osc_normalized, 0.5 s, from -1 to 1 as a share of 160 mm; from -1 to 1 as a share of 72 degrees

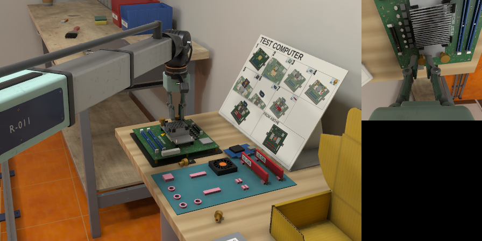R 673 642 65, 0 0 -100, -100 10 0, 17. Base. Camera 205 -542 628, 34 84 -42, 93 -38 -1

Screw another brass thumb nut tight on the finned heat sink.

[0.000, 0.000, 0.000, 0.000, 0.000, 0.000, 0.34, 0.000, 0.000, 0.000]
